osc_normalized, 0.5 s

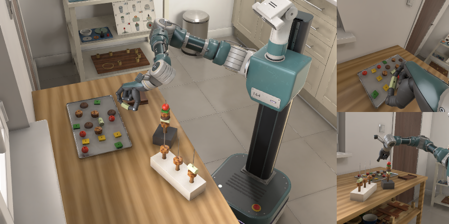R 561 -355 926, 41 -4 -91, -2 -100 4, 19, tips 17 23 106, 17 69 107, 6 45 65, -10 41 58, -22 41 53. Base. Camera 1335 469 1820, -61 -48 -63, -63 78 2

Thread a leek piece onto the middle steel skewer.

[-0.024, 0.693, 0.261, 0.002, -0.018, 0.267, 0.69, 0.000, 0.000, 0.000, 0.000, 0.000, 0.000, 0.000, 0.000, 0.000, 0.000, 0.000, 0.000, 0.000, 0.000, 0.000, 0.000, 0.000, 0.000]
